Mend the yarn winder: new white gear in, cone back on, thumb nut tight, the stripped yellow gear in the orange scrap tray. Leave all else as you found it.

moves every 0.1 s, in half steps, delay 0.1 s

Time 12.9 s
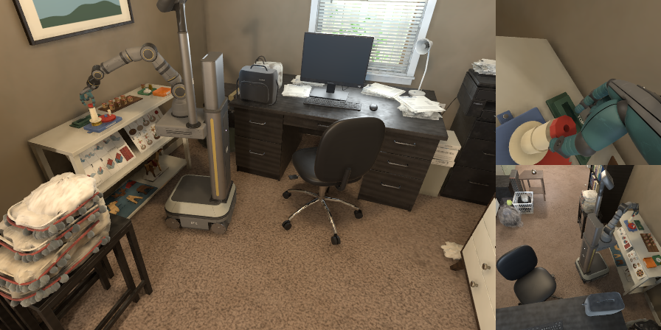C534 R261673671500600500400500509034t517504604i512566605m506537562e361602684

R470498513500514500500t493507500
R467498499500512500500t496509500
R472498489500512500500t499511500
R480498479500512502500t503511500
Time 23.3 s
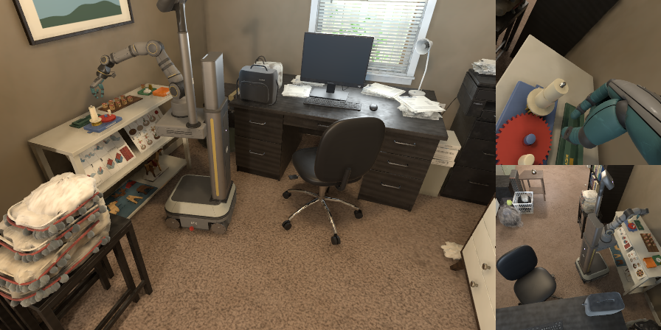C534 R271667688500600500427500432007t513525604i513552605m505536562e364602707

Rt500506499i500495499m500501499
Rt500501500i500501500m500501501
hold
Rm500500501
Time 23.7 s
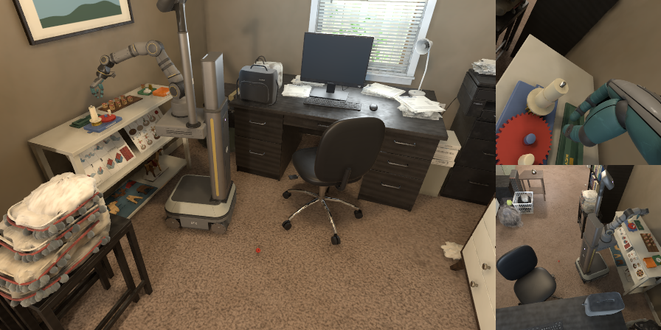C534 R271667688500600500427500432002t513528604i513549605m505537562e364602707

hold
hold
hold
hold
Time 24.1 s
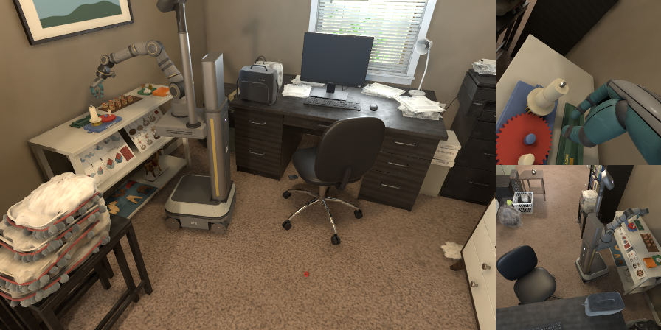C534 R271667688500600500427500432005t513527604i513552605m505537563e364602707

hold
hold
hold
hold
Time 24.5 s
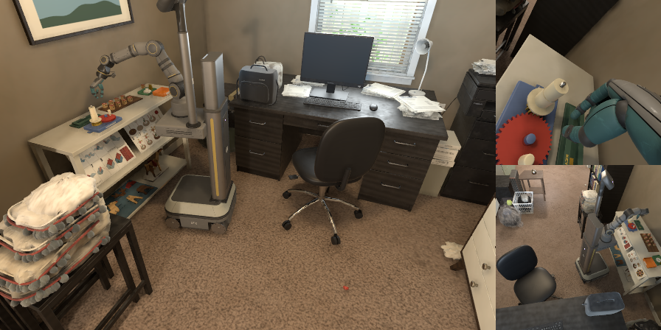C534 R271667688500600500427500432005t513527604i513552605m505537563e364602707

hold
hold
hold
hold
